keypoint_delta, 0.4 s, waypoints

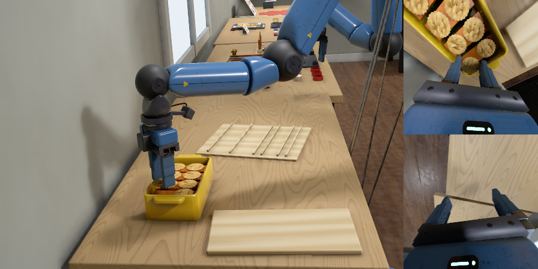R 367 408 1894, -7 99 10, -94 -4 -33, 94. L -123 477 1073, 0 100 0, 52 0 -85, 43. Base. Camera 568, -2 33 94, 100 7 0

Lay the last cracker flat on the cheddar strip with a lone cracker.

R500500500 L501515502497501503501501495 B500500500
